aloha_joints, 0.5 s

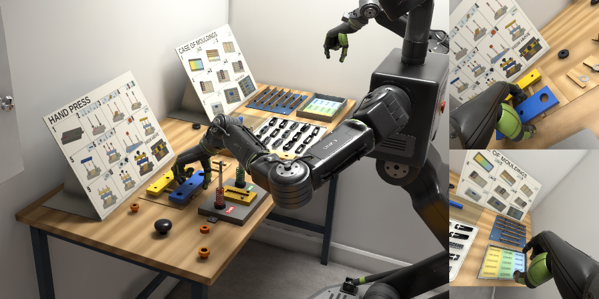R joints 117 98 -84 129 80 -93 48, 343 -420 232, 0 1 -100, 94 -34 0, 27, tips 15 18 125, 15 75 126, 7 44 74, -10 40 66, -21 39 60. L joints 50 62 -53 107 49 -67 42, 517 312 29, 0 1 -100, -100 0 0, 58, tips 15 -11 124, 24 -84 125, 7 -83 125, -10 -40 66, -22 -39 60. Torso joints 339. Base. Camera -184 1580 828, 39 -81 -43, -90 -44 2
[0.871, 1.089, -0.926, 1.875, 0.857, -1.166, 0.740, 0.60, 0.015, -0.011, 0.124, 0.024, -0.084, 0.125, 0.007, -0.083, 0.125, -0.010, -0.040, 0.066, -0.022, -0.039, 0.060, 2.042, 1.702, -1.471, 2.255, 1.388, -1.632, 0.844, 0.28, 0.015, 0.018, 0.125, 0.015, 0.075, 0.126, 0.007, 0.044, 0.074, -0.010, 0.040, 0.066, -0.021, 0.039, 0.060, 0.339, 0.000, 0.000, 0.000]

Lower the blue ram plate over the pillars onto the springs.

[0.871, 1.090, -0.926, 1.876, 0.857, -1.166, 0.740, 0.42, 0.015, -0.019, 0.124, 0.024, -0.077, 0.125, 0.007, -0.074, 0.125, -0.010, -0.040, 0.066, -0.022, -0.039, 0.060, 2.042, 1.702, -1.471, 2.255, 1.388, -1.632, 0.844, 0.28, 0.016, 0.018, 0.125, 0.015, 0.076, 0.126, 0.006, 0.044, 0.074, -0.010, 0.040, 0.065, -0.021, 0.039, 0.059, 0.339, 0.000, 0.000, 0.000]
